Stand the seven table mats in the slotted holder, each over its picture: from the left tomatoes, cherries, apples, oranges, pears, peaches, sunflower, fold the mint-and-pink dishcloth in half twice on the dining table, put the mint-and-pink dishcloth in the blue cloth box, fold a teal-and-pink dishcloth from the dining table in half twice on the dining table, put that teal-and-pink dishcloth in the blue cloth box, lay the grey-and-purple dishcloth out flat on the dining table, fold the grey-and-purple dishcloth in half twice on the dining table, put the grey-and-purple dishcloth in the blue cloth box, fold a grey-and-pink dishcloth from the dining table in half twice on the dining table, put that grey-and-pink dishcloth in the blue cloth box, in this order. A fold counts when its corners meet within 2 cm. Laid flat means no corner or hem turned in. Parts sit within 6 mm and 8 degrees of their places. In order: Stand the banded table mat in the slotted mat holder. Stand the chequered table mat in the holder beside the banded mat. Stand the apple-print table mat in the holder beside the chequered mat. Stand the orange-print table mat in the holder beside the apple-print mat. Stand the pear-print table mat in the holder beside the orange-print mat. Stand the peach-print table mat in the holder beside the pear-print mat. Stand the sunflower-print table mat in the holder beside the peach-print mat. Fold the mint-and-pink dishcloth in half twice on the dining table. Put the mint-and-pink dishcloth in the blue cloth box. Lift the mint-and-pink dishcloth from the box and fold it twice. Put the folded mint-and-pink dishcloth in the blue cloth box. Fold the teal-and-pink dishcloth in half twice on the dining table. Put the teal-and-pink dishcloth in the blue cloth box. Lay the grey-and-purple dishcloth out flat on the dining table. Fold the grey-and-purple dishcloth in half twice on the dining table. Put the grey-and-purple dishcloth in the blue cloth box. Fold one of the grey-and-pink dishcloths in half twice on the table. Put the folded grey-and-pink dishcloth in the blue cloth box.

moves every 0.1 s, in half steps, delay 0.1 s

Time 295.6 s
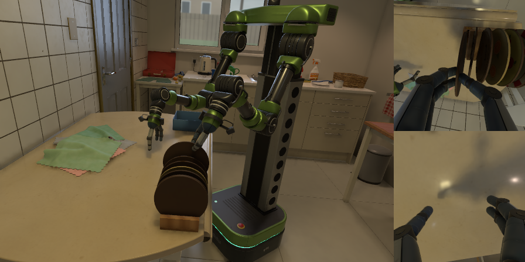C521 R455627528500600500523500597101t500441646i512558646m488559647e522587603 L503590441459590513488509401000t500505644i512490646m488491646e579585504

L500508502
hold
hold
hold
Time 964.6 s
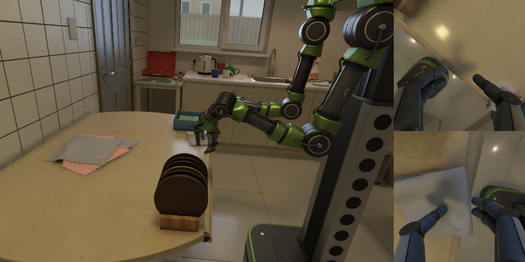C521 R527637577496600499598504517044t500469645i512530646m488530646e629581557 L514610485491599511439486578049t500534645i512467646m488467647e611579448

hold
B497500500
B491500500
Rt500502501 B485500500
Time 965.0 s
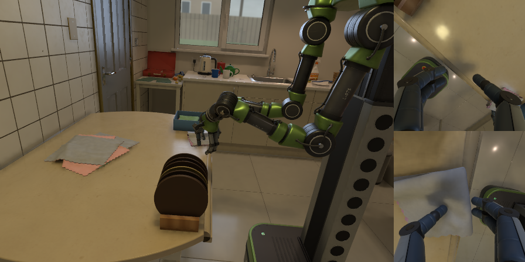C521 R528637577496600499598504517045t500469645i512530646m488530646e631581557 L515610485492599511439486578049t500534645i512467646m488467647e613579448

B487500500
hold
hold
hold
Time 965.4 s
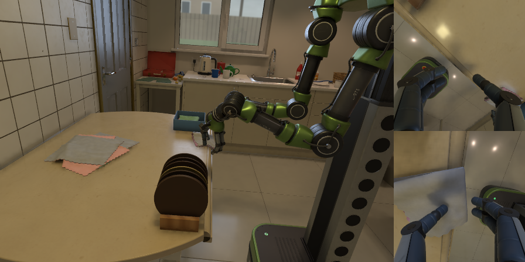C521 R533637576496600499598504517042t500471646i512530646m488530646e635581557 L519609485491599511439486578049t500534645i512467646m488467647e616579448

hold
Rt500498500
Rt500495500
Rt500494500
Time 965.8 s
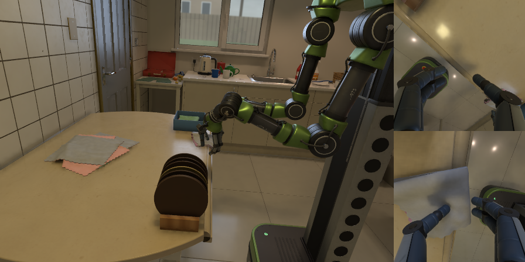C521 R532637576496600499598504518040t500473645i512530646m488530646e635581556 L519610485491599511439486578049t500534645i512467646m488467647e616579448

Rt500495500
Rt500495500
hold
Rt500496501
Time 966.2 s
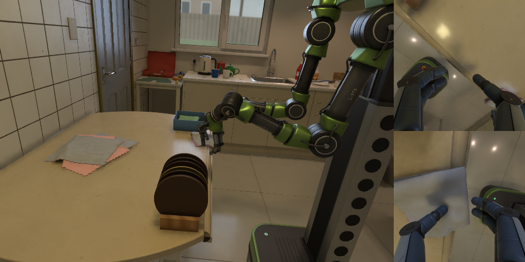C521 R532637577496600499598504517044t500469645i512530646m488530646e634581557 L519610485491599511439486578049t500534645i512467646m488467647e616579448

hold
hold
R502500498500502504500
R504502498499504510500
R506506497498506518500t500498501
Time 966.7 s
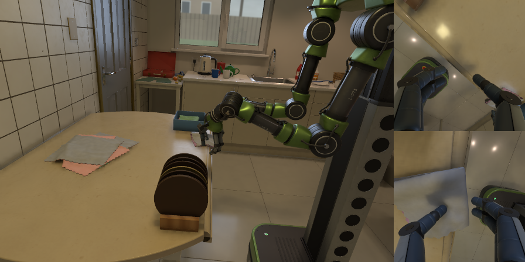C521 R532637577495600499598505517045t500468645i512530646m488530646e636581556 L519610485491599511439486578049t500534645i512467646m488467647e616579448

R508508497497508526500
R511510495496510532500
R511512495496510536500
R511512495495510538500t500499500
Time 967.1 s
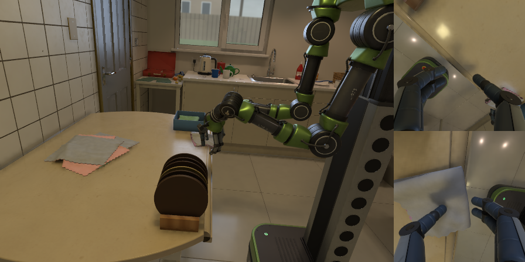C521 R533639576480598498597520512046t500467646i512530646m488530646e645581554 L519610485491599511439486578049t500534645i512467646m488467647e616579448

R509512495495510540500t500501500
R508512497495508540500
R506512499497508540500t500502500
R506512499497506538500
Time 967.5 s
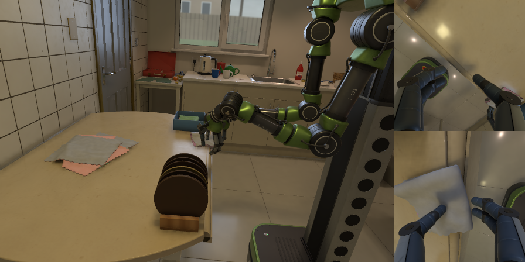C521 R533640575458591497591542507046t500467646i512530646m488530646e653580550 L519610485491599511439486578049t500534645i512467646m488467647e616579448

R506512499498506536500
R506510501499506528500t500502499
R504506502500504520500
R502504502501502512500
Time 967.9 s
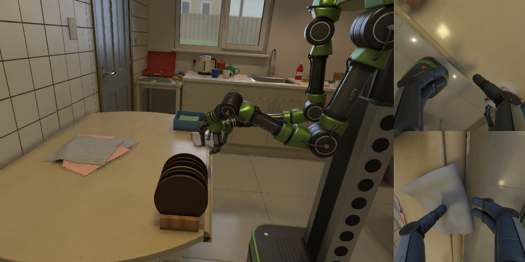C521 R533642575441581497581559503046t500468646i512530646m488530646e657580549 L519610485491599511439486578049t500534645i512467646m488467647e616579448

Rt500502500
Rt500502500
hold
hold
